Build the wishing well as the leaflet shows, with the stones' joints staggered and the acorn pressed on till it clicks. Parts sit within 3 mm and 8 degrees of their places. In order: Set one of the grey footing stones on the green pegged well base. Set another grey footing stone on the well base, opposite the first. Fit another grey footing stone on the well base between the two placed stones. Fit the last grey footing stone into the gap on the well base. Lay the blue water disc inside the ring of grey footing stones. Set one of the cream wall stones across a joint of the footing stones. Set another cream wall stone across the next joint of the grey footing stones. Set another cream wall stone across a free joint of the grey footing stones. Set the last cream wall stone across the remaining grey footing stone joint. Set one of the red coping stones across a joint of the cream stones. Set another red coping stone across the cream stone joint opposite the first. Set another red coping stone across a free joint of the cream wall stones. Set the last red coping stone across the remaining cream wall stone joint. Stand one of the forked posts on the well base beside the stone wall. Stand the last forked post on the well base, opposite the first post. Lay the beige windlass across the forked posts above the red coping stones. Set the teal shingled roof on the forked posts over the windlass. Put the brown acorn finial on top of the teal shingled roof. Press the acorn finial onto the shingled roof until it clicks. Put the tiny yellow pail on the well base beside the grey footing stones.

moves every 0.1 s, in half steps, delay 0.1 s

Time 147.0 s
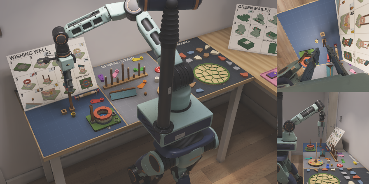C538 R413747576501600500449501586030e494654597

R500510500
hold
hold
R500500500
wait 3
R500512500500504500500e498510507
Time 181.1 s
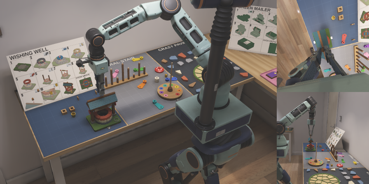C538 R455739558500600500451500587014e533649592

R500500500500498500500
hold
hold
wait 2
R500506500
R499510498
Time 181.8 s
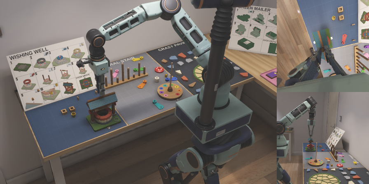C538 R455739558500600500450500587014e533649592

R499512498
R500510500
R500508500
R500508500
hold
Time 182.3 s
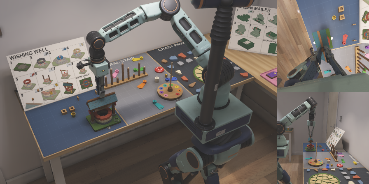C538 R455742558500600500450500587014e533650592

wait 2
R500504500
R500506500
R500510500
R500514500
R501516502
R501518502
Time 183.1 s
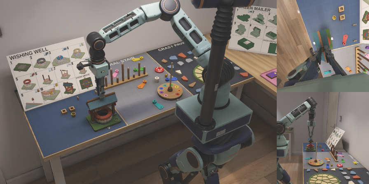C538 R455743558500600500450500587014e532651592

R501518502
hold
hold
hold
R500508503
R501502502
